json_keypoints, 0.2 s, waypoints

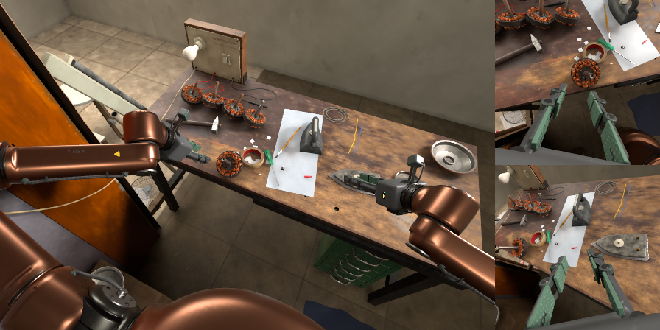R 663 -91 202, 51 53 -68, 59 -79 -17, 43. L 560 389 183, 51 -12 -85, -43 -89 -13, 46. Camera 159 31 847, 52 25 -82, 42 -91 0
{"right": {"points": [601.8, -153.8, 284.0, 644.1, -66.0, 207.4, 681.3, -115.3, 197.0]}, "left": {"points": [499.0, 404.0, 285.6, 545.9, 359.9, 179.2, 574.0, 418.6, 187.5]}}

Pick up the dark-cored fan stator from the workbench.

{"right": {"points": [589.5, -173.8, 261.2, 631.3, -74.4, 200.0, 675.6, -117.8, 191.7]}, "left": {"points": [488.1, 402.1, 269.6, 542.8, 351.4, 170.1, 576.2, 406.7, 181.9]}}
